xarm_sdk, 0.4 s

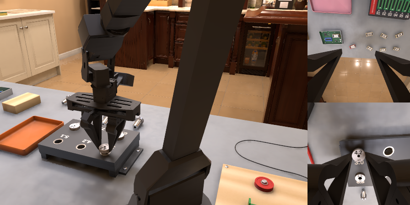R 204 -282 58, -1 0 -100, 0 100 0, 25. L 397 470 238, 1 -2 -100, 1 100 -2, 66. Camera -205 -539 370, 86 31 -41, 34 -94 1
right.set_servo_cartesian([204.1, -281.9, 58.4, -179.8, -0.5, -179.8])
right.set_gripper_position(324)
left.set_servo_cartesian([396.6, 470.0, 238.3, -179.1, 0.5, 179.5])
left.set_gripper_position(850)

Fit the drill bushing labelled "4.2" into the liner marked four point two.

right.set_servo_cartesian([204.7, -258.6, 98.5, -180.1, -0.5, -180.2])
right.set_gripper_position(272)
